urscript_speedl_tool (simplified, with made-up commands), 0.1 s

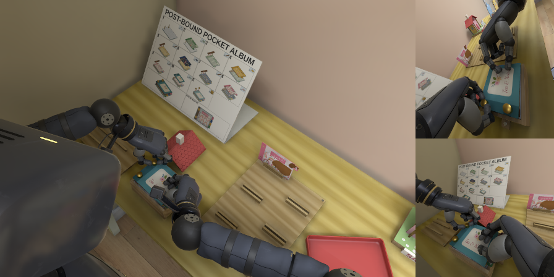R -93 807 434, -59 71 39, 54 -1 84, 8, tips 15 35 124, 23 58 126, 6 59 125, -10 40 66, -21 39 60. L -133 831 526, 1 100 1, -100 1 6, 4, tips 22 -33 105, 18 -60 107, 6 -43 71, -10 -40 63, -21 -40 57. Base. Camera 896, 2 80 60, 100 -2 0

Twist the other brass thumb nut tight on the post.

right: speedl(in_tool([0.000, 0.000, 0.000, 0.00, 0.00, 0.00]), a=5)
right: rq_move(229)
right: set_thumb([0.000, 0.000, 0.000])
right: set_index([0.000, 0.000, 0.000])
right: set_middle([0.000, 0.000, 0.000])
right: set_ring([0.000, 0.000, 0.000])
right: set_little([0.000, 0.000, 0.000])
left: speedl(in_tool([0.000, 0.000, 0.000, 0.02, 0.01, 1.32]), a=5)
left: rq_move(255)
left: set_thumb([0.000, 0.000, 0.000])
left: set_index([0.000, 0.000, 0.000])
left: set_middle([0.000, 0.000, 0.000])
left: set_ring([0.000, 0.000, 0.000])
left: set_little([0.000, -0.010, -0.008])
set_base([0.000, 0.000, 0.00])
